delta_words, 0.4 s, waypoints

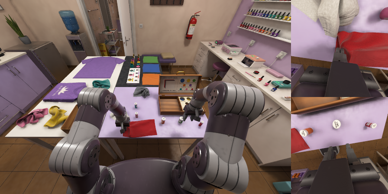R 294 582 368, 0 100 0, 100 0 0, 42. L -161 713 361, 0 100 -1, 100 0 0, 2. Base. Camera 1533, 0 71 71, 100 0 0

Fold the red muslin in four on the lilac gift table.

R right 0 L left 1 down 2 tipaway 0 close 2 B500500500
